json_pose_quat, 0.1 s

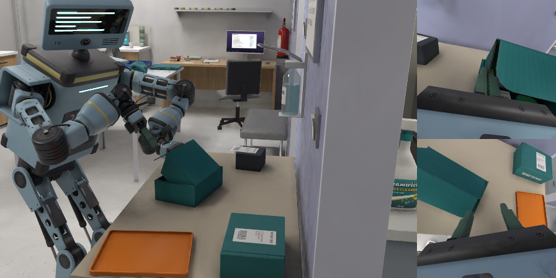R 518 -128 212, 64 2 -77, 53 -73 43, 58. L 548 110 107, 99 5 -13, 5 -100 4, 2. Base. Camera 1361 -1399 672, -43 86 -28, 89 45 1
{"right": {"position": [0.518, -0.128, 0.212], "rotation": [0.117, 0.874, 0.348, 0.319], "gripper": 0.058}, "left": {"position": [0.548, 0.110, 0.107], "rotation": [0.002, -0.749, -0.034, -0.661], "gripper": 0.002}, "base": [0.000, 0.000, 0.000]}

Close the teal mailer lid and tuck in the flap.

{"right": {"position": [0.523, -0.089, 0.221], "rotation": [0.103, 0.838, 0.486, 0.226]}, "left": {"position": [0.547, 0.110, 0.107], "rotation": [0.000, -0.748, -0.036, -0.663], "gripper": 0.000}}
